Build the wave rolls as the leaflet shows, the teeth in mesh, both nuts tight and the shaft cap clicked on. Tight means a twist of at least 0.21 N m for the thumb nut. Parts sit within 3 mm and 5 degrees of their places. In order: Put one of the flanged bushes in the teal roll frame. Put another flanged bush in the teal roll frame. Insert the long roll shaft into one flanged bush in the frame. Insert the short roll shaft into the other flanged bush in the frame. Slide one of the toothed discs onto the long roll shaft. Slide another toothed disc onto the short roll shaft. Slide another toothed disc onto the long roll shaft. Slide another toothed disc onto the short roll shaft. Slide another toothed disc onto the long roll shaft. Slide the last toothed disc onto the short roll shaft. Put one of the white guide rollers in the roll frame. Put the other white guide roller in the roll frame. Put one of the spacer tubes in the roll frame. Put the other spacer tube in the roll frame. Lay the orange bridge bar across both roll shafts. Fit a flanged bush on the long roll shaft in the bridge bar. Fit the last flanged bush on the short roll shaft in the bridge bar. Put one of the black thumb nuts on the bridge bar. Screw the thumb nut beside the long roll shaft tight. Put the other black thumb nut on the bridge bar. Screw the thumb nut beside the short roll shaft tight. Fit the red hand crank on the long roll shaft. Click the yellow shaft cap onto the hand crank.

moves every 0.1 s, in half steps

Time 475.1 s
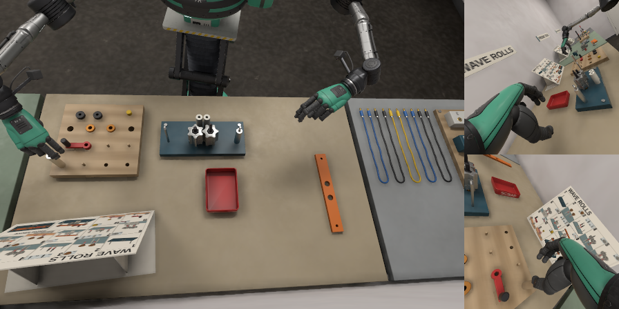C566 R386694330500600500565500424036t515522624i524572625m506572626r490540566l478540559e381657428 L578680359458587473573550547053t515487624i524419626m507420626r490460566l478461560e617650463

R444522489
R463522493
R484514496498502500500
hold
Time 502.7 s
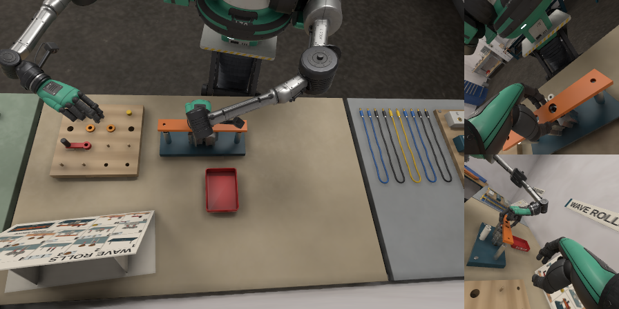C566 R417680350544587477577450460031t515524624i524570626m506569626r490541566l479539559e400648446 L497696356496600502505503400034t515480624i525431626m506430625r490457556l478458551e570635365

hold
hold
hold
hold
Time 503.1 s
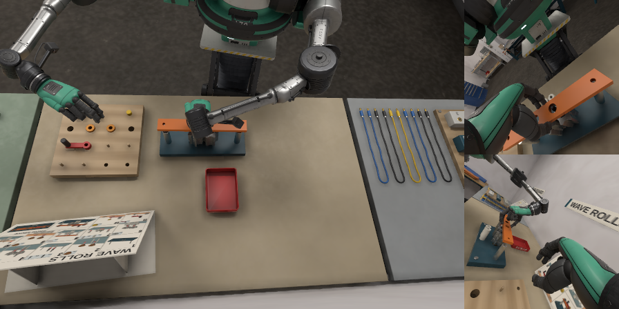C566 R418680350544587477577450460031t515524624i524570626m506569626r490541566l479539559e400648446 L497695356496600503504503400034t515480624i525431626m506430625r490457556l478458551e569635365

hold
hold
L502498501
hold
hold
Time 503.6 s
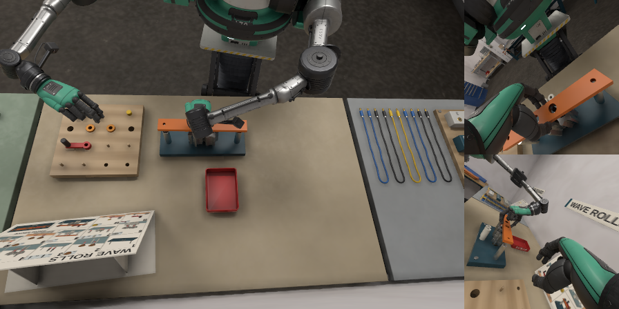C566 R417680350544587477577450460031t515524624i524570626m506569626r490541566l479539559e400648446 L497696356496600503504503400034t515480624i525431626m506430625r490457556l478458551e569635365

hold
L502496500500500502500
L502496500500498502500
L502498500500496502500
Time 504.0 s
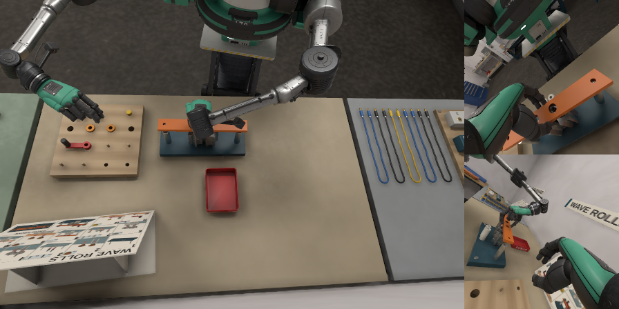C566 R417680350544587477577450460031t515524624i524570626m506569626r490541566l479539559e400648446 L497695356495600503505503400034t515480624i525431626m506430625r490457556l478458551e570635365

L500498502500496502500
hold
L500496500
hold
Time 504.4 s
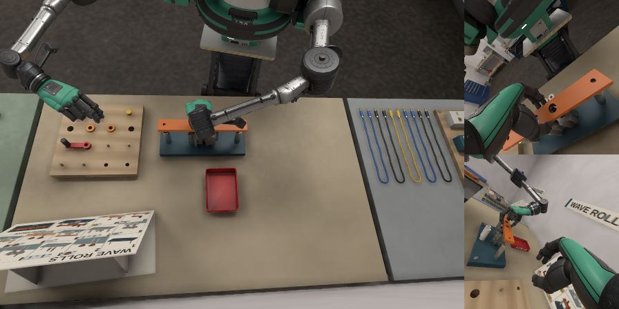C566 R418680350544587477577450460031t515524624i524570626m506569626r490541566l479539559e400648446 L497696356494600503507503400034t515480624i525431626m506430625r490457556l478458551e571636365

hold
hold
hold
L500498500500498502500
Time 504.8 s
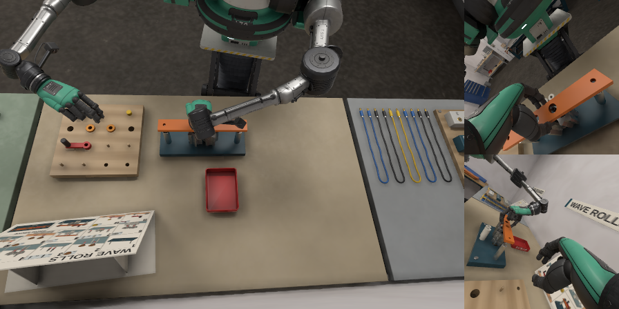C566 R418680350544587477577450460031t515524624i524570626m506569626r490541566l479539559e400648446 L497696356494600503507503400034t515480624i525431626m506430625r490457556l478458551e571636365

L498500500
L500502500
L500504500
L500504500
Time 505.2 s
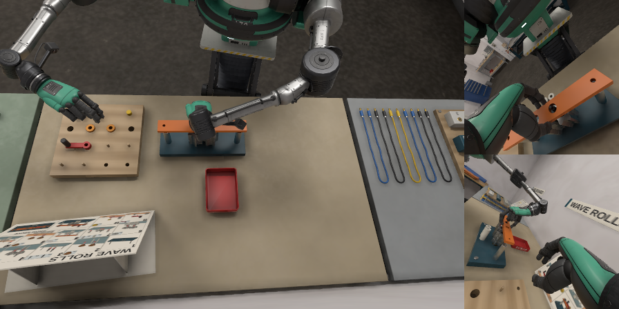C566 R418680350544587477577450460031t515524624i524570626m506569626r490541566l479539559e400648446 L497697356493600503507504400034t515480624i525431626m506430625r490457556l478458551e571636365

L500504502
L500506502
L500508500
L500508500
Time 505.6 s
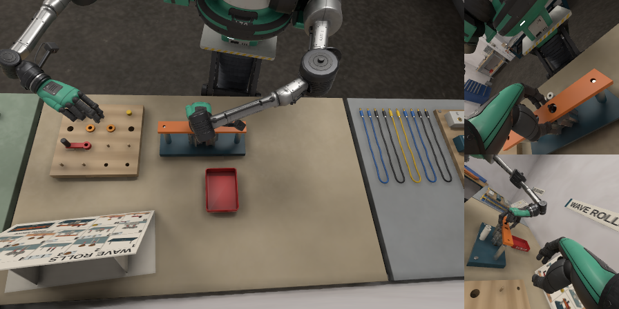C566 R418680350544587477577450460031t515524624i524570626m506569626r490541566l479539559e400648446 L497699356493600503507504400034t515480624i525431626m506430625r490457556l478458551e571637365

L500508500
L500508500
L500508500
L502510501
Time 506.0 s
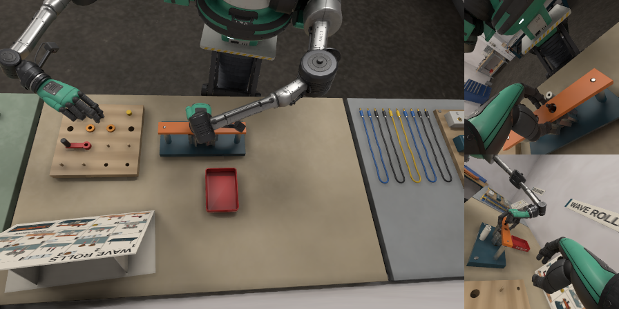C566 R418680350544587477577450460031t515524624i524570626m506569626r490541566l479539559e400648446 L497700356493600503507504400034t515480624i525431626m506430625r490457556l478458551e570638365

L500514500
L500498500
hold
hold
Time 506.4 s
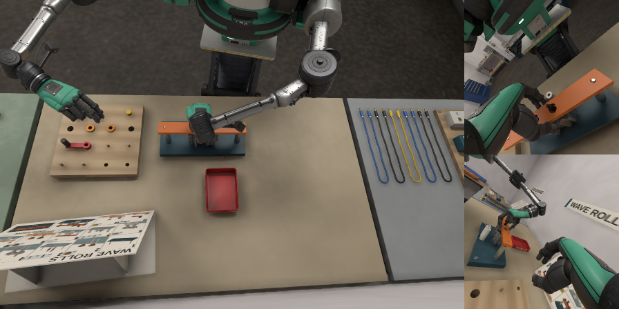C566 R418680350544587477577450460031t515524624i524570626m506569626r490541566l479539559e400648446 L497700356493600503507504400034t515480624i525431626m506430625r490457556l478458551e571639365

hold
hold
hold
hold
L500498500
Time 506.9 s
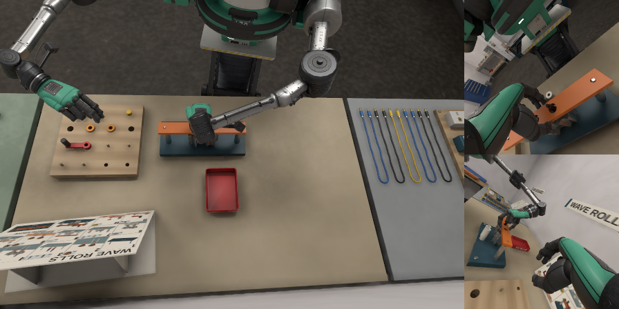C566 R418680350544587477577450460031t515524624i524570626m506569626r490541566l479539559e400648446 L497700356493600503507504400034t515480624i525431626m506430625r490457556l478458551e570639365

L500502502
L500506502t504471492i497516495
L500506502
L500506500
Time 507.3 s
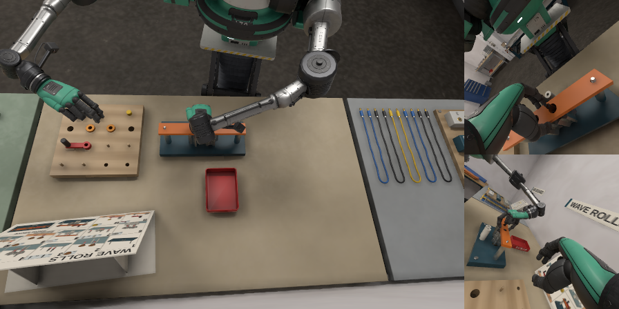C566 R417680350544587477577450460031t515524624i524570626m506569626r490541566l479539559e400648446 L497702356493600503507504400034t515480624i524431626m506430625r490457556l478458551e570639365

L500506502
hold
hold
hold
L500500500500500498500t503479495i499511497m500509497
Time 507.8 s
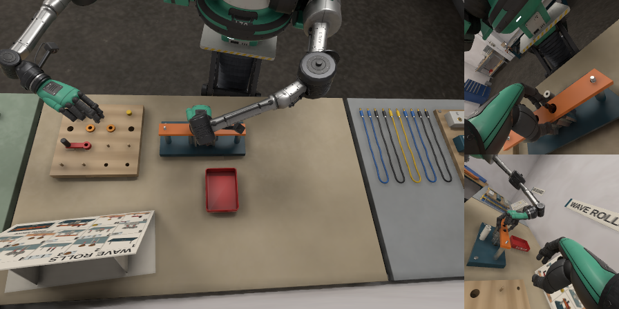C566 R417680350544587477577450460031t515524624i524570626m506569626r490541566l479539559e400648446 L497703356493600503507504400034t515480624i524431626m506430625r490457556l478458551e570640365

L500502500t501494499i500503499m500503499
Lt500501500i500499500m500499500
Lt500501500i500499500m500499500
Lt500501500i500498500m500498500
Lt500502500i500498500m500498500
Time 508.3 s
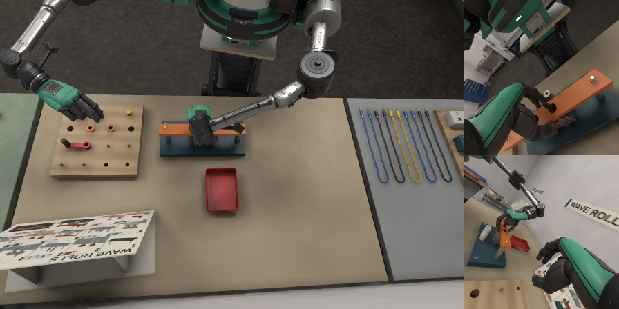C566 R418680350544587477577450460031t515524624i524570626m506569626r490541566l479539559e400648446 L497703356494600503507503400039t515482624i524428626m506428626r490457556l478458551e570640365

Lt500505500i499493500m500494500r500501502l500501501
Lt500506500i500492500m500493500l501502503
Lt500503500i500494500r500502506l501502506
Lt501500500r500501504l500501504
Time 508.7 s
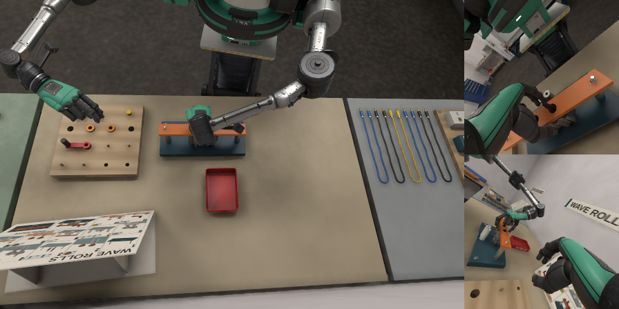C566 R418680350544587477577450460031t515524624i524570626m506569626r490541566l479539559e400648446 L497703356494600503507503400052t514487624i524421626m506421626r490459560l478460555e570640365

Rm501500499 Ll500500502
Rt500496501i499505501m500496497 Lt500499500r500500502l500500502
Rt500485502i497517502m499483486 Lt500499500
Rt500473501i495526501m499477470 Lr500500502
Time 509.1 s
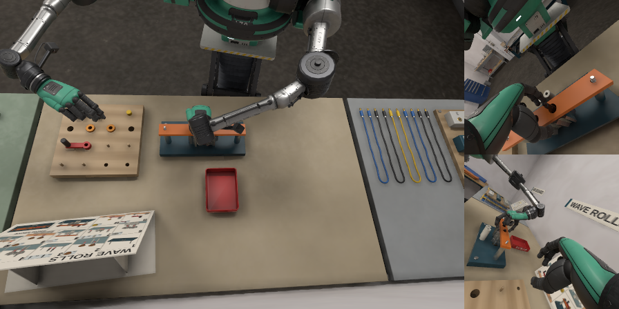C566 R418680350544587477577450460039t515515626i522581628m505558617r490541566l479539559e400648446 L497703356494600503507503400051t515486624i524421626m506421626r490459563l478460558e570640365

Rt500471498i494526498m500481461 Lr500500502l501500501
Rt500478497i494519496m501492466 Lr500500502l501500501
Rt500488497m501498483 Lr500500502
Rm501498493 Ll500501501
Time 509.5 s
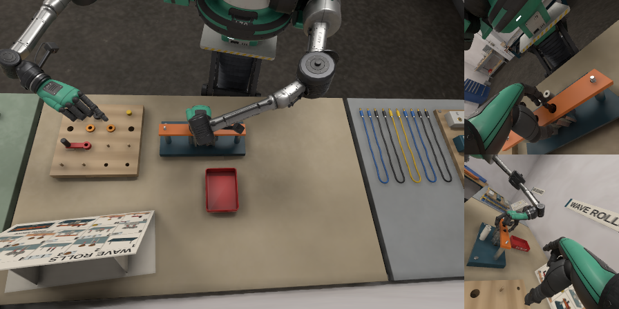C566 R418680350544587477577450460071t515489623i516604624m506544578r490541566l479539559e400648446 L497703356494600503507503400050t515486624i524421626m506421626r490459565l479460559e570640365

Rm500499496
hold
Rt500503501i499497501 L502496501
R497496503502498501500t500508501i499492501 L502478501
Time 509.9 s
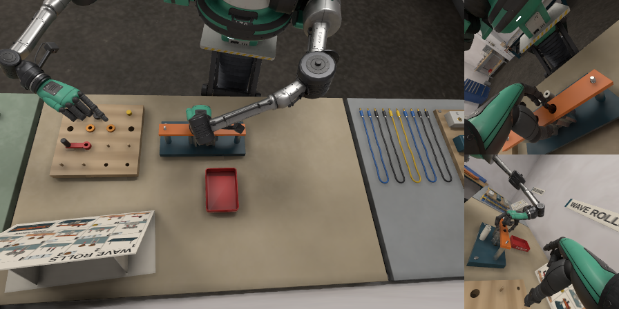C566 R417680350544587477577450460070t515489623i515604624m506543575r490541566l479539559e400648446 L497702356494600503507503400050t515486624i524421626m506421626r490459566l478461559e570640365

R493496506505498503500t500511501i500488501 L506458501502496500500
R488500509508496506500t500512500i500488499 L527444500504480501500e552472493
R484510510510496508500t500510497i500488491 L553442499509462502500e595472493
R482518513513494509500t500511492i500487484 L576452500513448503500e626480500
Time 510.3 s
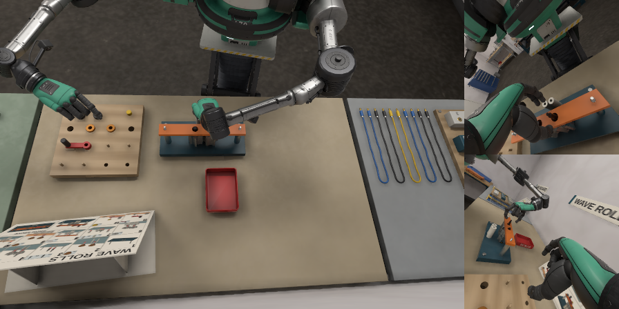C566 R414681352541590484580456459045t515504623i515585620m506543575r490541566l479539559e400648445 L504691356492600506525507403050t515486624i524421626m506421626r490459566l478461559e580635364

R481526513515494509500t501513483i501489484 L586464499515440504500e639492513
R475532516515492511500i502491491 L593474500516436504500e650498531
R471538517515492513500t501510490i501496497 L591480502516434506500e647500546
R470544520518492514500t500503497i501497500 L591486502515434509500e643504564
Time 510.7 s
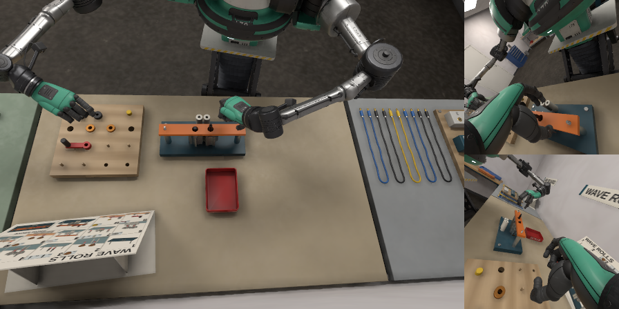C566 R408689356535594496585467459027t517518607i517575608m506543575r490541566l479539559e401651441 L522686357484598511565518426050t515486624i524421626m506421626r490459566l478461559e610634370

R472548519518492514500t500504499i500498500 L591488502513436509500e632506577
R471548517518490514500t499501499i500498499m500500499 L591488502513436511500e624506593
R473554517518490514500t500504499i500495499m500500497r500500498l500501499 L592494504512436514500e615508610
R473554517516492515500t500499500i500499500m501500500r500499500l500500501 L592494504508436515500
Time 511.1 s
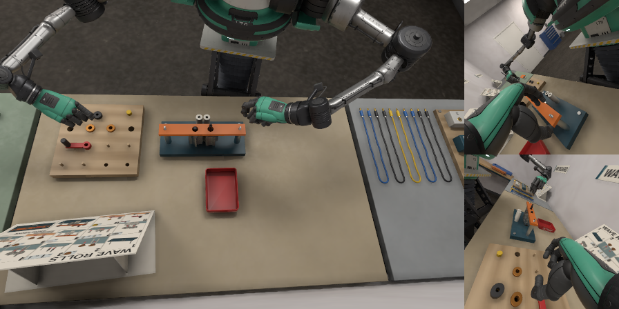C566 R402700360525596510590480461022t516521606i517571607m506543573r490541565l478539559e403654435 L541684357471595508589530465050t515486624i524421626m506421626r490459566l478461559e637635389

R475558516514492513500t501500500i500501500m500500501l500500501 L590498505508438515500
R477558514511494512500r500500501 L590500505506438515500
R480556511511494512500i500502500 L590502505503436514500
R484554510511496510500 L588506505501436514500
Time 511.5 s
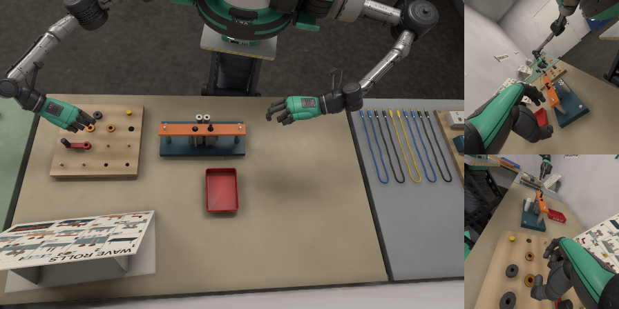C566 R397712363517597519593491464023t517520606i517573607m506543574r490540566l478539560e405657430 L559684358460592495591540508050t515486624i524421626m506421626r490459566l478461559e653637418

R487548507508496506500 L586508506499438515500
R491542506 L580512505497444515500e507500630
R495534503503498503500 L569518504497450511500e496504608
R496526501 L550522502498464509500
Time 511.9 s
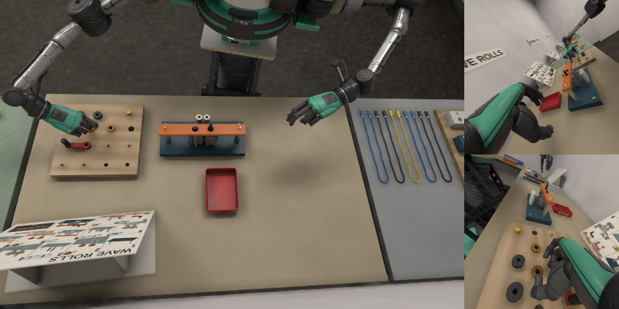C566 R396720365515596523594494465023t517520606i517574607m506543574r490540566l478539560e408660427 L575687358457587477577549541050t515486624i524421626m506421626r490459566l478461559e655636445

R498518499 L532524503499476504500
R500512498 L515516501
L504506501500496500500
hold
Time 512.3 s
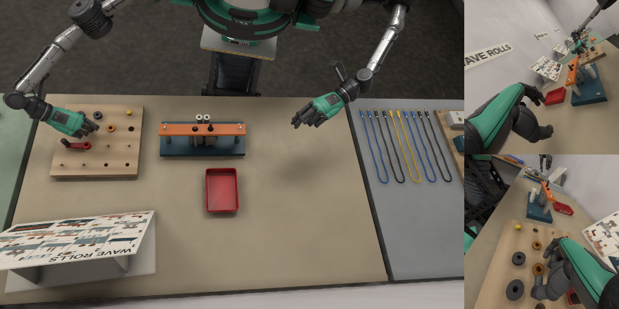C566 R396722365514596523594494465023t517520606i517574607m506543574r490540566l478539560e408661425 L578690358458587473573550547050t515486624i524421626m506421626r490459566l478461559e654637451

hold
hold
R500500502
R500506502
R502510500
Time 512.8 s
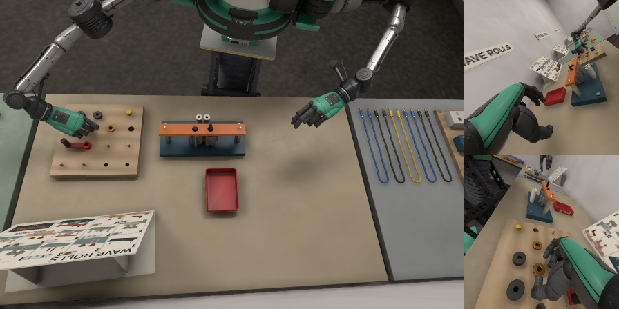C566 R395723365514596523594494465023t517520606i517574607m506543574r490540566l478539560e408661426 L578690358458587473573550547050t515486624i524421626m506421626r490459566l478461559e654637451

R502512500
R502510500
R500512502
R500512500
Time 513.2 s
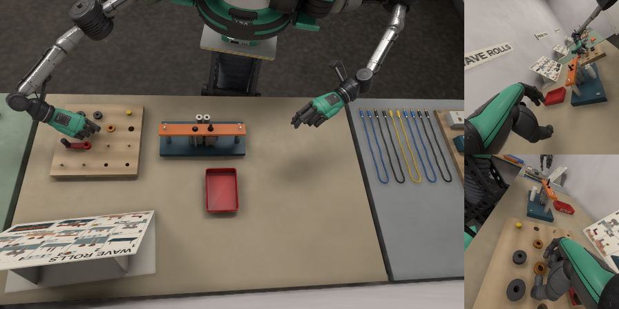C566 R396725365514596523594494465023t517520606i517574607m506543574r490540566l478539560e409662425 L578690358458587473573550547050t515486624i524421626m506421626r490459566l478461559e654637451

R500512500
R500510500
R500510500
R500510500
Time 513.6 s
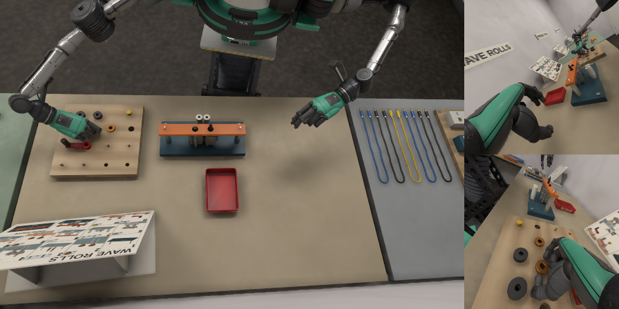C566 R396728365514596523594494465023t517520606i517574607m506543574r490540566l478539560e410662424 L578690358458587473573550547050t515486624i524421626m506421626r490459566l478461559e654637451

R500512500
R500498500t499500501
hold
hold
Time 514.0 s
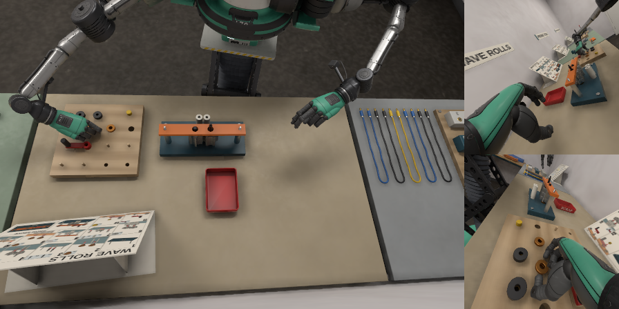C566 R396728365514596523594495466023t517520606i517574607m506543574r490540566l478539560e410662424 L578690358458587473573550547050t515486624i524421626m506421626r490459566l478461559e654637451

hold
hold
hold
Rt500504500i500497501
R500502500t500505500i500495501
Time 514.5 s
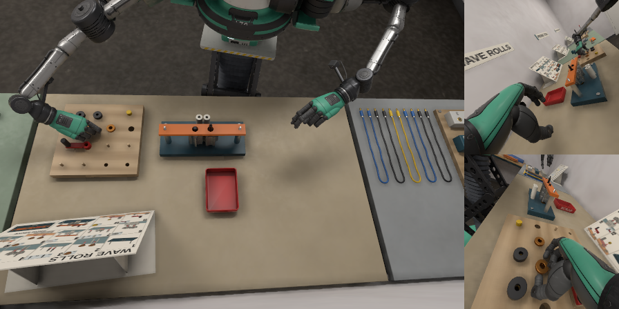C566 R396728365514596523594494465021t516522607i517572608m506543574r490540566l478539560e410662424 L578690358458587473573550547050t515486624i524421626m506421626r490459566l478461559e654637451

Rt501505500
Ri501495500
Ri501494500
Rt500501500
Rt500502500i500500499
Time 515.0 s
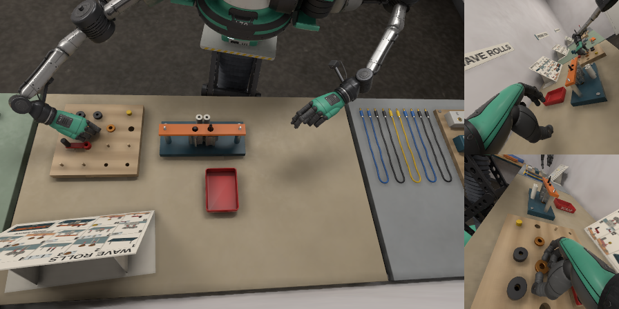C566 R396728365514596523594494465014t517525607i518566609m506543574r490540566l478539560e410663424 L578690358458587473573550547050t515486624i524421626m506421626r490459566l478461559e654637451

R500502500t499501499i500497498l501500499
Rt500505498i501493497m500500497r500500497l501500498
Rt501509497i502489495l501500497
Ri502489495m500500497r500500497
Rt501510496i502488495m500500497r500500497l501500497
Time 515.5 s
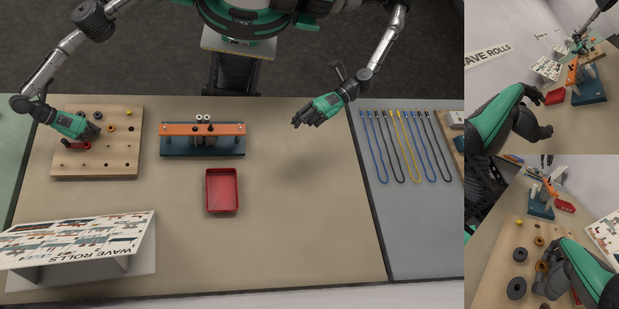C566 R396728365514596523594494465013t518526606i518566608m506543571r490540563l479539557e410663423 L578690358458587473573550547050t515486624i524421626m506421626r490459566l478461559e654637451

Rm500500497r500500497
R500494500t500510496m500500497l501500498
R500476502m501500497r500500497l500500498
R506454501t500508497i502490496m501500497l500500498
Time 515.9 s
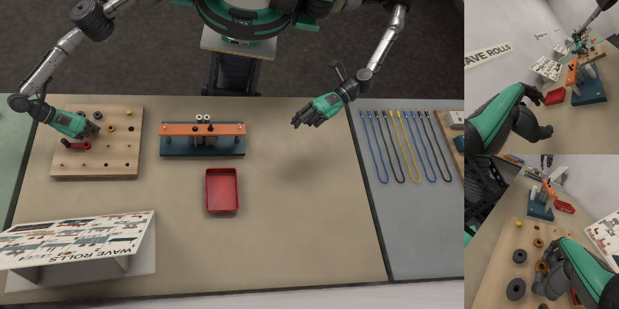C566 R396725365514596523594494465013t518526607i518566608m506544567r490540560l479539554e409662424 L578690358458587473573550547050t515486624i524421626m506421626r490459566l478461559e654637451

R523434501500502500500t499505498i501493498m500500497r500501497l500500498
R543422498500504500500t499504498i501494498m500500497l500501498
R567422496500504500500
R585430496500506498500t500505497i501492496m500501498r500501499l500501499
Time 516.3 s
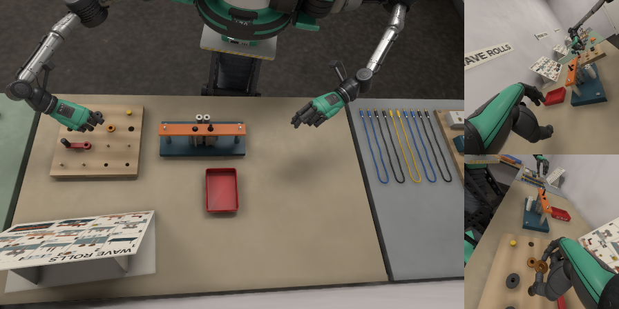C566 R406710364514597522593495464013t517526607i518566609m507544564r490541557l479540552e404657434 L578690358458587473573550547050t515486624i524421626m506421626r490459566l478461559e654637451

R598440495500508498500t500507497i501491496l500501499
R603448493501508498500t500508496i501490495m500501499r499501499e487474530
R607456492501508498500t500509496i502489495r499501499l500501499
R607460492500508498500t500510495i502488494
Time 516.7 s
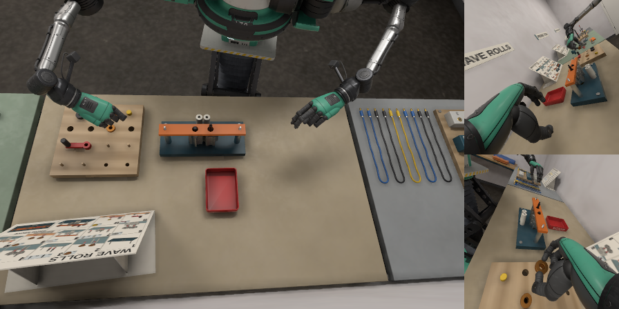C566 R428700362515596522591495459014t518526607i517566609m507545563r490542556l478541551e402652441 L578690358458587473573550547050t515486624i524421626m506421626r490459566l478461559e654637451

R609464492500508498500r500501499l500501500
R611468491500508498500
R613472489500508498500
R613474489500508498500
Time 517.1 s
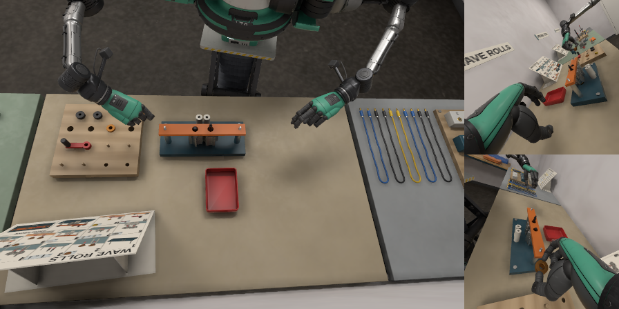C566 R451693361516596521588495454014t518526607i517566609m507545563r490543556l478542551e402653440 L578690358458587473573550547050t515486624i524421626m506421626r490459566l478461559e654637451

R611478491500508498500
R611480491500508498500e512516466
R613484491498508499500
R613486491498508499500
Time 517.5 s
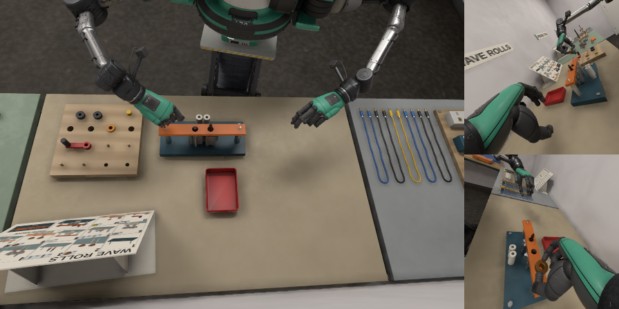C566 R474690359518596520586494449014t518526607i517566609m507545563r490543556l478542551e404657433 L578690358458587473573550547050t515486624i524421626m506421626r490459566l478461559e654637451

R614492493500508498500
R609496492500508500500
R599502492500508500500
R583506492498508499500
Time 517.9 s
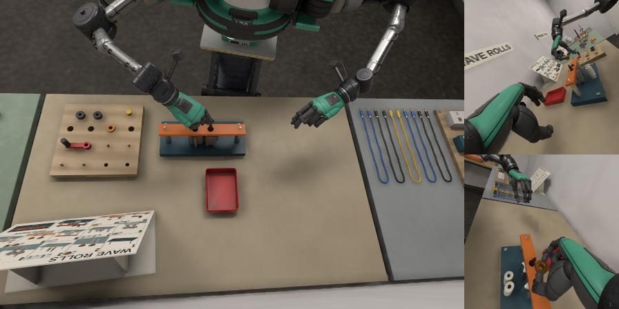C566 R496689357520596519583494444014t518526607i517566609m507545563r490543556l478542551e411664422 L578690358458587473573550547050t515486624i524421626m506421626r490459566l478461559e654637451

R557514496
R533516498
R515512501500502500500
Rt500507496i502491496r500501500
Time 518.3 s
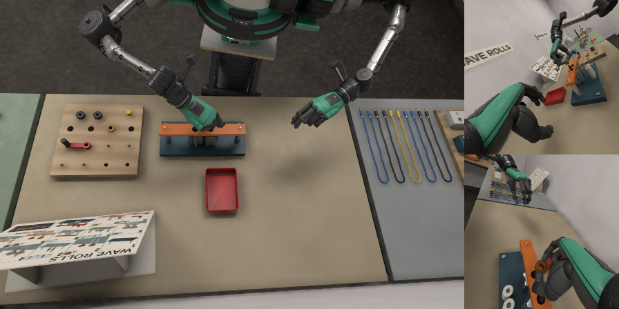C566 R503692357520596518582494442014t518526607i517566609m507545563r490543556l478542551e415667418 L578690358458587473573550547050t515486624i524421626m506421626r490459566l478461559e654637451

Rt499504497i501494497
hold
hold
Rt500504498
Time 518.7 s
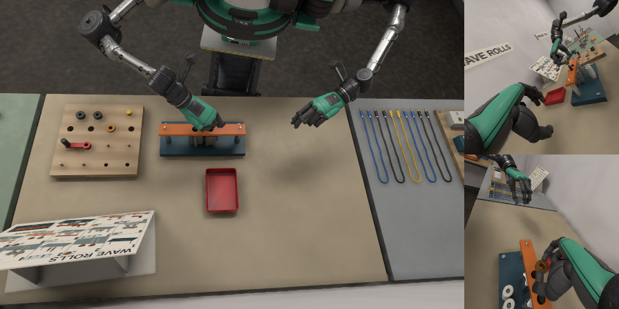C566 R503692357520596518582494442014t517527607i517566609m507545563r490543556l478542551e415667418 L578690358458587473573550547050t515486624i524421626m506421626r490459566l478461559e654637451

hold
hold
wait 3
R500500500
R501504498503500497500
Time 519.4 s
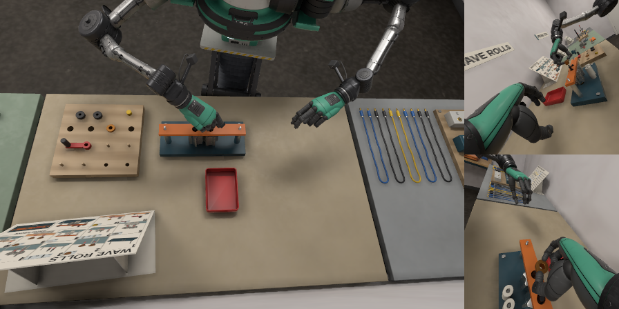C566 R503692357520596518582494442014t517527607i517566608m507545563r490543556l478542551e415667418 L578690358458587473573550547050t515486624i524421626m506421626r490459566l478461559e654637451

R501508498505500497500
R501510498
R500510500502500500500
R500510500
